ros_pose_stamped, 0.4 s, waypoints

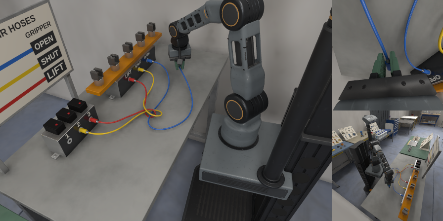R 370 -257 933, 4 -8 -100, 90 43 0, 14. Base. Camera 122 696 1551, 24 -70 -68, -96 -29 -4
pose: {position: {x: 0.3695, y: -0.2570, z: 0.9327}, orientation: {x: 0.531, y: 0.846, z: -0.024, w: 0.037}}
gripper: {position: 0.0144}
base: {forward: 0.0000, left: 0.0000, turn_left: 0.000}

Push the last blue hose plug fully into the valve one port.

pose: {position: {x: 0.3965, y: -0.1117, z: 0.9338}, orientation: {x: 0.488, y: 0.872, z: -0.018, w: 0.035}}
gripper: {position: 0.0004}
base: {forward: 0.0002, left: 0.0000, turn_left: 0.000}
